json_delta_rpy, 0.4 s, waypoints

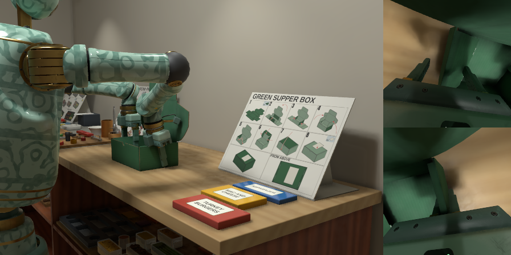R 516 -82 20, 24 -2 -97, -5 -100 1, 9. L 507 134 55, 0 -4 -100, -4 -100 4, 80. Base. Camera -249 -1223 327, 61 78 -13, 79 -62 0

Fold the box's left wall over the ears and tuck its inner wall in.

{"right": {"position": {"x": 0.5, "y": -0.1, "z": -5.9}, "rotation": {"roll": 0.8, "pitch": -0.6, "yaw": -0.2}, "grip": 0.00}, "left": {"position": {"x": 17.2, "y": -0.7, "z": -22.0}, "rotation": {"roll": 1.5, "pitch": -13.9, "yaw": 0.0}}, "base": {"forward": 0.0, "left": 0.1, "turn_left": 0.0}}
